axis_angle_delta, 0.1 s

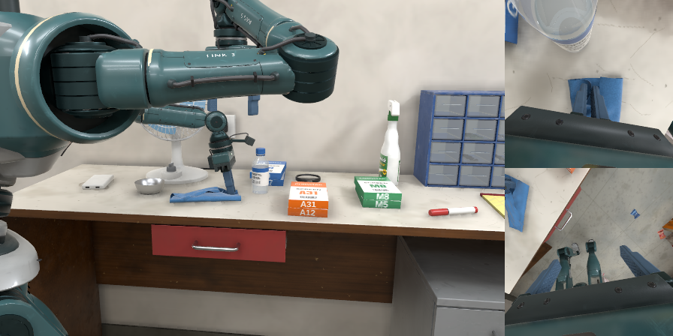R 380 -172 395, 0 0 -100, 0 -100 0, 110. L 615 78 122, 13 -17 -98, -78 -62 1, 9. Base. Camera -247 -827 469, 71 67 -22, 69 -72 1

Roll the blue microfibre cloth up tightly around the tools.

left position: 0.0 0.0 0.0; rotation: -0.08 -0.06 1.00 0.1; gripper: 0.6
base: 0.0 0.0 0.0
